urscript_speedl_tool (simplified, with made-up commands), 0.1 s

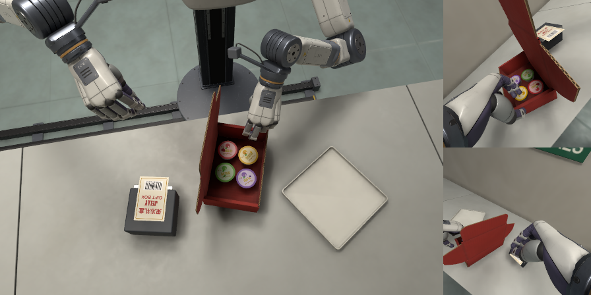R -177 578 326, 40 92 1, 34 -14 -93, 0, tips 15 42 125, 21 54 126, 4 51 126, -13 51 122, -27 53 109. L 73 779 376, -14 99 1, 16 1 99, 32, tips 15 -24 124, 24 -70 125, 6 -70 125, -10 -40 66, -21 -39 60. Base. Camera 883, 0 93 37, 100 1 0

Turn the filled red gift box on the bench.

right: speedl(in_tool([0.000, 0.000, 0.000, 0.00, 0.00, 0.00]), a=5)
right: rq_move(255)
right: set_thumb([0.005, 0.056, -0.020])
right: set_index([-0.004, -0.029, -0.021])
right: set_middle([0.005, -0.011, -0.006])
right: set_ring([0.000, 0.000, 0.000])
right: set_little([0.000, 0.000, 0.000])
left: speedl(in_tool([0.000, 0.000, 0.000, 0.00, 0.00, 0.00]), a=5)
left: rq_move(170)
left: set_thumb([0.000, 0.000, 0.000])
left: set_index([0.000, 0.000, 0.000])
left: set_middle([0.000, 0.000, 0.000])
left: set_ring([0.000, 0.000, 0.000])
left: set_little([0.000, 0.000, 0.000])
set_base([0.000, 0.000, 0.00])
